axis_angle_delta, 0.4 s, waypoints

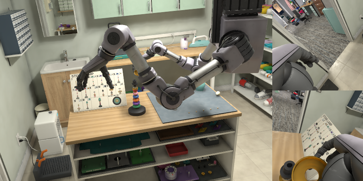R 573 -378 305, 14 25 -96, 97 -23 8, 53, tips 15 -1 125, 24 88 125, 5 45 63, -12 42 56, -28 40 51. L 593 425 535, 0 0 -100, -100 0 0, 96, tips 15 12 123, 26 -105 124, 5 -106 125, -16 -106 122, -40 -102 103. Base. Camera 254 1270 901, 19 -89 -41, -98 -18 -8

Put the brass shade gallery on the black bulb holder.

right position: 3.0 5.1 -2.1; rotation: 0.67 0.41 -0.62 10.6; gripper: 3.7; thumb: 0.1 1.2 0.1; index: -0.1 -1.1 0.0; middle: 0.0 0.0 0.0; ring: 0.0 0.0 0.0; little: 0.0 0.0 0.0
left position: 0.0 0.0 0.0; rotation: -0.99 0.06 -0.10 0.1
